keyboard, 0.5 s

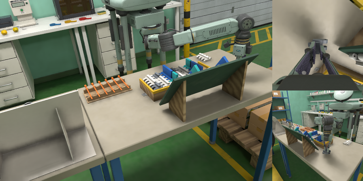R 476 559 1066, 0 100 0, -62 0 -78, 11. Base. Camera 1462, -5 51 86, 99 10 0

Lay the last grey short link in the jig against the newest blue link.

> a71 r46 w47 e15 x11
